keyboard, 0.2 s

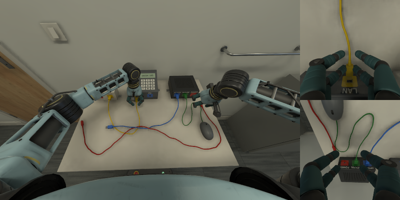R 268 431 306, 3 94 34, -100 4 -2, 44, tips 19 -30 131, 19 30 131, -19 30 131, -19 -30 131. L -89 519 375, 0 100 -9, -100 0 -3, 20, tips 19 18 131, 19 -18 131, -19 -13 131, -19 12 131. Base. Head -2 53. Camera 571, 0 80 60, 100 0 0

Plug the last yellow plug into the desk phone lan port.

R> x1 L> w7
